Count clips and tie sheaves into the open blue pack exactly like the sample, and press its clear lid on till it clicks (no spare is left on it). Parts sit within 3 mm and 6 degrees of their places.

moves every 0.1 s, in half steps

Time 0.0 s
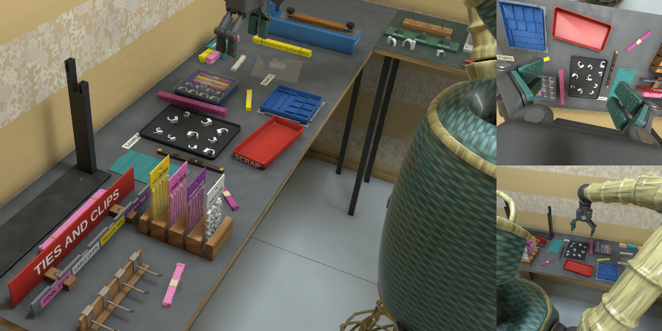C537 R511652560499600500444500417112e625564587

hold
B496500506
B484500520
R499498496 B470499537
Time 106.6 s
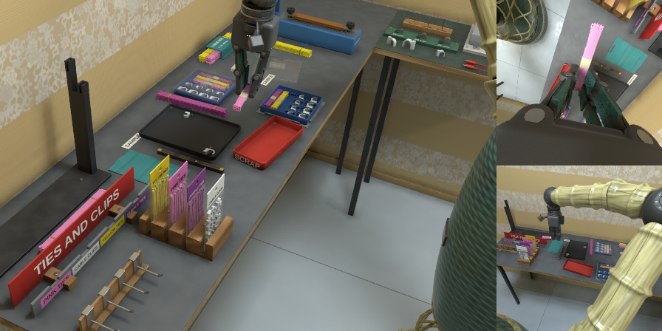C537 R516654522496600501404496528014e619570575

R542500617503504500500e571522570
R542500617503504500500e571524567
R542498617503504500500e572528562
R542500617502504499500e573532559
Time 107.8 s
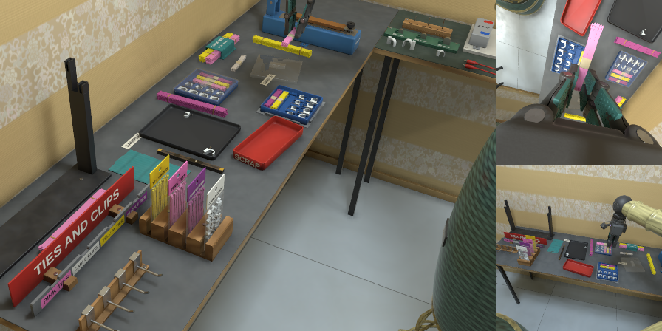C537 R545655598494600503407493535014e666596612

R531558586e534594559
R518592558503504500500e516612565
R506618530e505588545
R500620507501504502500e498556526
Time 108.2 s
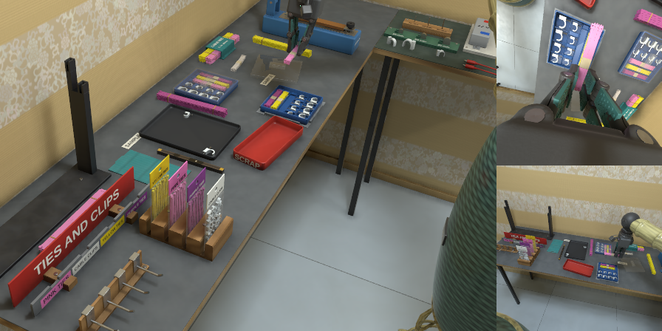C537 R548677609494600503408493538014e671616624

R501614494501504502500e495542518
R501606494501504502500e496536515
R500592500e494530512
R501572502e494522509
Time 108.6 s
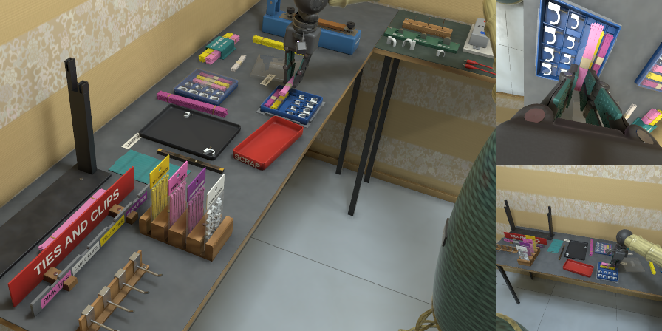C537 R549699609493600504409492540014e670623627

R500550497e495516506
R499528496
R500512497500502500500
hold
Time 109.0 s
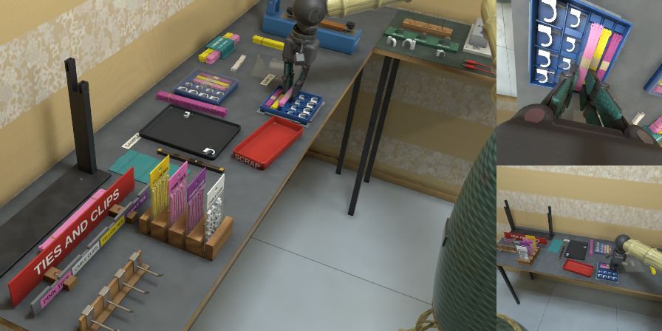C537 R549705608493600504409492541014e669625628

hold
hold
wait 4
R500506497501500502500
R502514496
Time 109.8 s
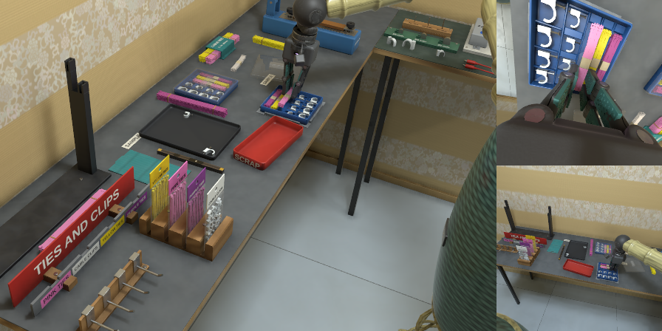C537 R549706608493600504409491541014e669625628

R503514498
R502508499500500500510
R500502500500500500505
hold
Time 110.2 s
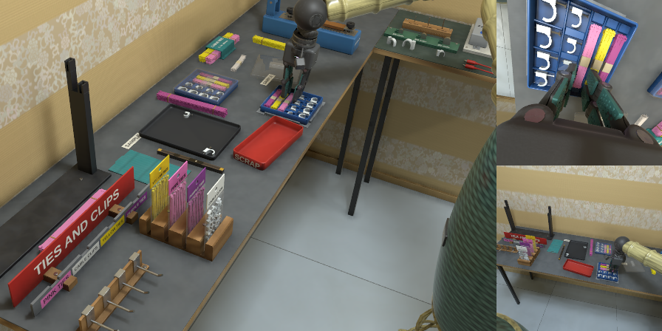C537 R549707608492600504409491541020e669626628

hold
hold
hold
R500480497500496500500
R501458502500490500508
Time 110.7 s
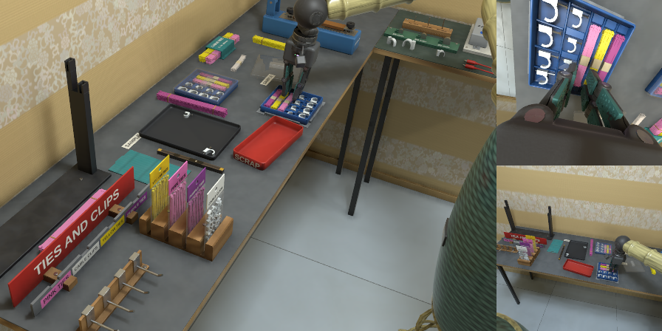C537 R549704608492600504408491539020e669626628

R498446514502470499500e506496498
R493450529502450496500e503500500
R490464548503436493500e496502501
R487476562503432493500e491504501
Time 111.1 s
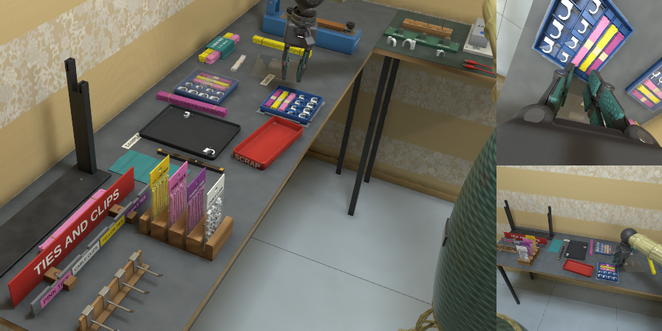C537 R548695616494600503400494501028e670626628

R484486572504428495500e488508504
R485494574504428495500e486510505
R485498574502428496500e483510504
R485500574502428496500e480508502
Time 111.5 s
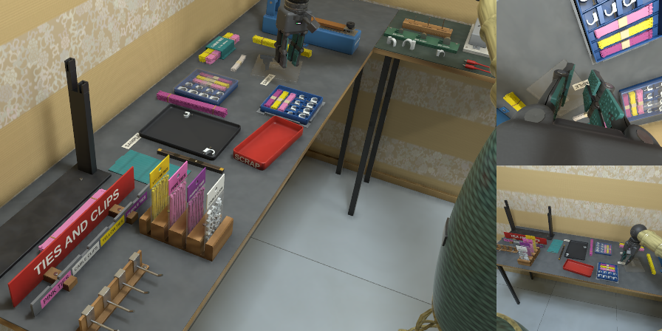C537 R545694633496600501414498450028e667628629

R485502574502426496500e477506502
R485504574502428496500e477506502
R486512568500432497500e475508503
R488522560500436497500e475512503
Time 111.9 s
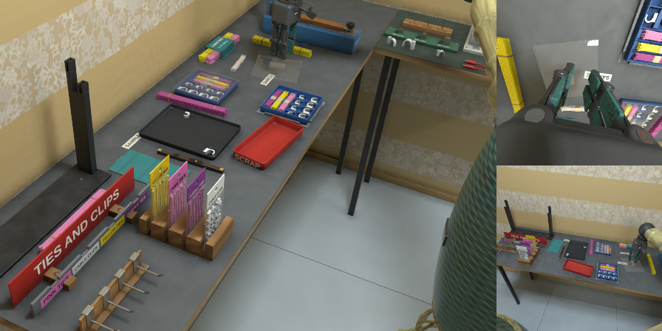C537 R542696649499600500451499413028e662629629

R493528542502444499500
R496532522502456499500
R499526508502470499500
R498516501502482499500
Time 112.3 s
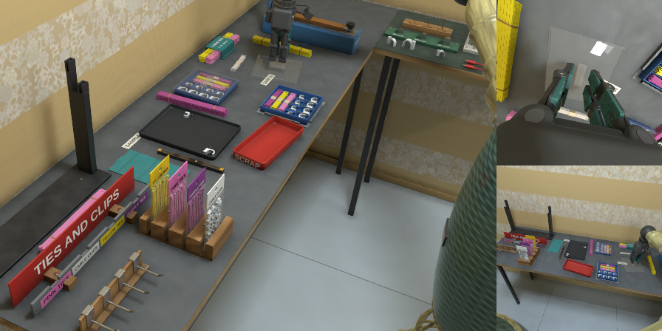C537 R541702653500600500478500402028e659631630

R499508498
R500502497500498500500
hold
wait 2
R499502498
